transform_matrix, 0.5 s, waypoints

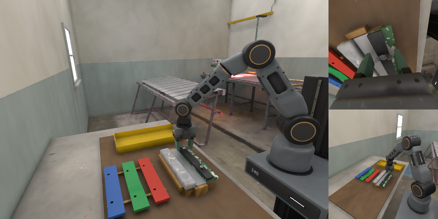R 411 -251 994, 0 0 -100, -99 15 0, 51. Base. Camera 746 401 1404, -33 -89 -30, -93 36 -3
matrix: -0.148 -0.989 -0.003 0.411 -0.989 0.148 -0.002 -0.251 0.002 0.002 -1.000 0.994; gripper: 0.051
base: 0.000 0.000 0.000

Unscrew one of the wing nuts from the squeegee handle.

matrix: -0.693 -0.721 -0.003 0.409 -0.721 0.693 -0.001 -0.282 0.002 0.002 -1.000 0.997
base: 0.000 0.000 -0.001
